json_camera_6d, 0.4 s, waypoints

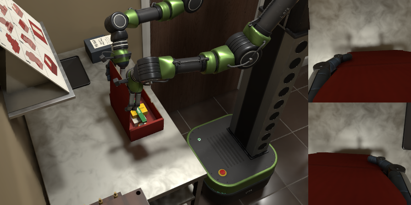R -159 -89 1397, -24 77 59, -56 -61 56, 21, tips 0 -14 144, 12 26 148, -12 23 146. L -99 2 1313, -27 72 64, -31 -70 65, 14, tips 0 8 141, 12 -25 147, -12 -22 145. Base. Camera 2013, 0 -68 -74
{"right": {"position": [-0.159, -0.089, 1.397], "rotation": [-0.794, 0.195, -0.576, -0.559, -0.609, 0.563], "gripper": 0.021, "thumb": [0.000, -0.014, 0.144], "index": [0.012, 0.026, 0.148], "middle": [-0.012, 0.023, 0.146]}, "left": {"position": [-0.099, 0.002, 1.313], "rotation": [-0.912, 0.024, -0.410, -0.309, -0.698, 0.646], "gripper": 0.014, "thumb": [0.000, 0.008, 0.141], "index": [0.012, -0.025, 0.147], "middle": [-0.012, -0.022, 0.145]}, "base": [0.000, 0.000, 0.000]}

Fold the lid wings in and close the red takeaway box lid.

{"right": {"position": [-0.133, -0.091, 1.410], "rotation": [-0.692, -0.006, -0.722, -0.559, -0.628, 0.541], "gripper": 0.021, "thumb": [0.000, -0.018, 0.145], "index": [0.012, 0.018, 0.146], "middle": [-0.012, 0.023, 0.147]}, "left": {"position": [-0.077, -0.003, 1.330], "rotation": [-0.811, -0.191, -0.553, -0.295, -0.682, 0.669], "gripper": 0.021, "thumb": [0.000, 0.018, 0.145], "index": [0.012, -0.018, 0.146], "middle": [-0.012, -0.024, 0.146]}, "base": [0.000, 0.000, 0.000]}
